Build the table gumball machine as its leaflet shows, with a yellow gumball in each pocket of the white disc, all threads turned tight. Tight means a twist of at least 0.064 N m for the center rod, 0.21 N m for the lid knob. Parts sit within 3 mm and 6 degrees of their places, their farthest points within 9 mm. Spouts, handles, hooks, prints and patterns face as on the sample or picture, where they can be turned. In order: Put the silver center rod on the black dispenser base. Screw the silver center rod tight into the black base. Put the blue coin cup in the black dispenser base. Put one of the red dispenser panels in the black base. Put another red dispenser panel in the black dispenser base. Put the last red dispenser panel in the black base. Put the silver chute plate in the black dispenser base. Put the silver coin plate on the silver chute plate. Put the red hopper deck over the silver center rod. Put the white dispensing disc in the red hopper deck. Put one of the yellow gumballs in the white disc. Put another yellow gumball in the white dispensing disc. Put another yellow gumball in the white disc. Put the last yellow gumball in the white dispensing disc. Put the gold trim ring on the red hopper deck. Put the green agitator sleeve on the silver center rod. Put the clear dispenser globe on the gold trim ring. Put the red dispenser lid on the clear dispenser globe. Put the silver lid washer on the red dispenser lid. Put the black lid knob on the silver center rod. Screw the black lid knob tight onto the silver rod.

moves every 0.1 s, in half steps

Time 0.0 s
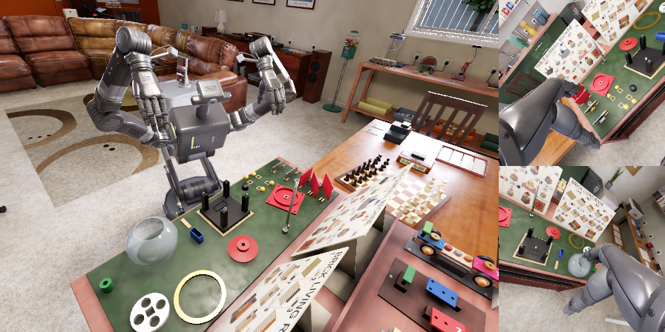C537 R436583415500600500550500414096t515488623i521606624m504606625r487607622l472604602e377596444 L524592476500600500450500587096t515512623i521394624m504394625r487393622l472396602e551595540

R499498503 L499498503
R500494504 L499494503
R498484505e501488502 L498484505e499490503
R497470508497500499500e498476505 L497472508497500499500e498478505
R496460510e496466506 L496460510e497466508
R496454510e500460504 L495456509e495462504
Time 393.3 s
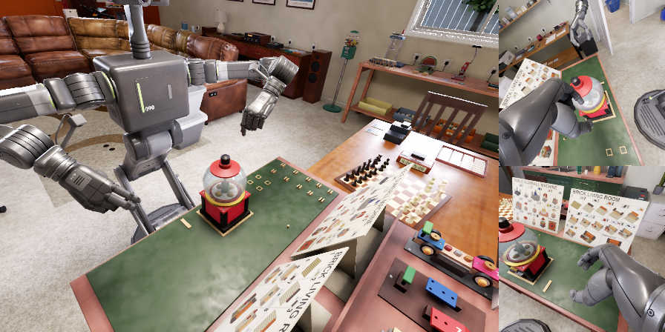C537 R429610357534584542578500438049t515515625i524579626m506579626r490540566l478539559e318573373 L506595429482598505551505586022t515479624i515427626m506457574r490460566l479461559e528565519

L527498543505460507500
L525500544505460507500e495494565
L524500542506462504500e490492563
L523498540506464504500
L521500535506466504500
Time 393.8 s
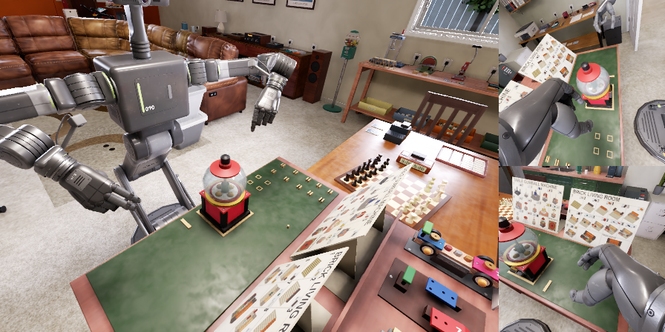C537 R429610357534584542578500438049t515515625i524579626m506579626r490540566l478539559e318573373 L511595438477597503524502597022t515479624i515427626m506457574r490460566l479461559e526565534

L517498530503472503500
L514500522503480501500
L509500516503486501500
L506498508503492501500
hold
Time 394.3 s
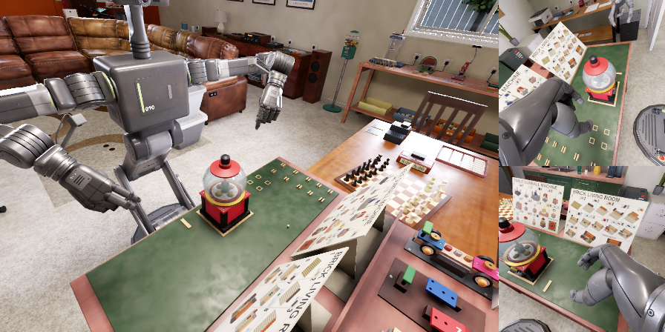C537 R429610357534584542578500438049t515515625i524579626m506579626r490540566l478539559e318573373 L514595443475597502507500600022t515479624i515427626m506457574r490460566l479461559e524565541

L501498502
hold
hold
hold
hold
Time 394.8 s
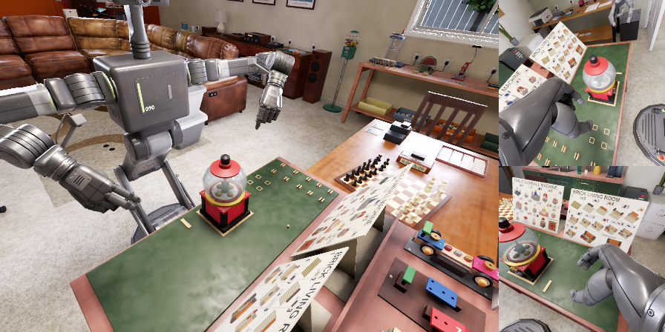C537 R429610357534584542578500438049t515515625i524579626m506579626r490540566l478539559e318573373 L514595443475597502507500600022t515479624i515427626m506457574r490460566l479461559e524565541

hold
hold
hold
hold
hold
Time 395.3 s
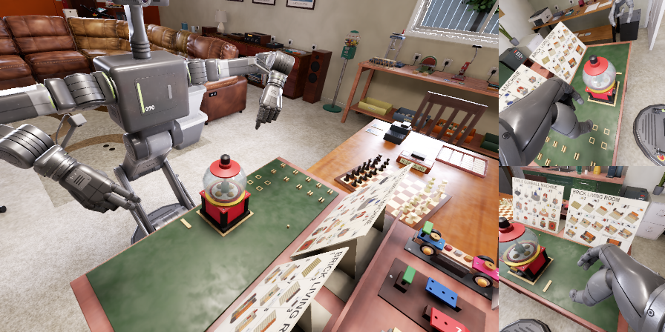C537 R429610357534584542578500438049t515515625i524579626m506579626r490540566l478539559e318573373 L514595443475597502507500600022t515479624i515427626m506457574r490460566l479461559e524565541

done
